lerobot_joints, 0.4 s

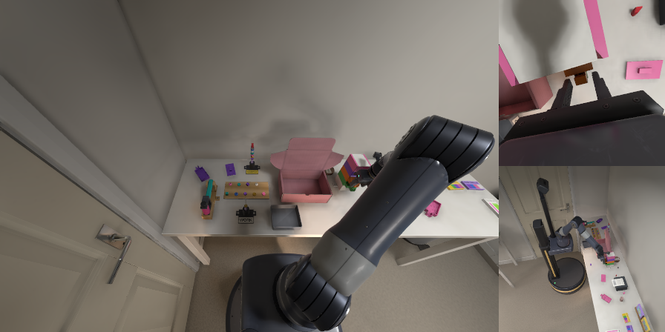R joints 45 48 79 16 43 -55, 471 -357 107, 26 -1 -96, -2 -100 0, 40. Torso joints 528. Base. Head 0 49. Camera 20 152 752, 66 0 -75, 0 -100 0
{"j1.pos": 45.2, "j2.pos": 47.8, "j3.pos": 79.3, "j4.pos": 15.5, "j5.pos": 42.7, "j6.pos": -54.9, "grip.pos": 37, "t1.pos": 528.5, "forward.pos": 0.0, "left.pos": 0.0, "turn_left.pos": 0.0, "pan.pos": 0.1, "tilt.pos": 48.6}

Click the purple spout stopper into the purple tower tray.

{"j1.pos": 47.5, "j2.pos": 42.6, "j3.pos": 86.4, "j4.pos": 10.7, "j5.pos": 44.4, "j6.pos": -53.3, "grip.pos": 37, "t1.pos": 528.4, "forward.pos": 0.0, "left.pos": 0.1, "turn_left.pos": 0.0, "pan.pos": 0.2, "tilt.pos": 48.7}
